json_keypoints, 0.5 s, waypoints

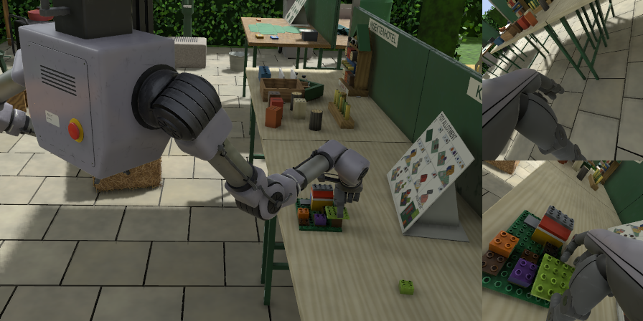R 655 -222 51, -1 0 -100, 85 52 -1, 34, tips 15 14 111, 24 80 113, 5 45 62, -12 43 56, -28 40 51. L 344 484 25, 0 0 -100, -100 0 0, 96, tips 15 12 123, 26 -105 124, 5 -106 125, -16 -106 122, -40 -102 103. Base. Camera -589 -907 819, 69 60 -40, 67 -74 4
{"right": {"points": [656.6, -221.9, 171.3, 632.1, -235.8, 51.6, 678.1, -207.5, 51.1], "thumb": [15.2, 13.5, 110.6], "index": [23.8, 80.1, 113.3], "middle": [5.0, 44.9, 62.4], "ring": [-11.8, 43.3, 56.0], "little": [-27.8, 40.4, 51.2]}, "left": {"points": [344.0, 483.6, 145.5, 286.1, 483.6, 25.4, 402.1, 483.6, 25.5], "thumb": [15.0, 12.0, 123.1], "index": [25.9, -105.4, 124.4], "middle": [5.0, -106.2, 125.3], "ring": [-16.1, -106.3, 121.7], "little": [-39.7, -102.0, 103.2]}, "base": [0.0, 0.0, 0.000]}

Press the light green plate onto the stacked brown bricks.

{"right": {"points": [656.4, -221.9, 191.9, 629.6, -237.3, 72.2, 680.2, -206.1, 71.7], "thumb": [15.2, 9.1, 115.0], "index": [23.9, 82.6, 115.9], "middle": [5.0, 44.4, 64.9], "ring": [-11.8, 42.4, 58.0], "little": [-27.7, 39.5, 53.2]}, "left": {"points": [343.6, 483.9, 145.3, 285.7, 483.9, 25.2, 401.7, 483.9, 25.3]}}
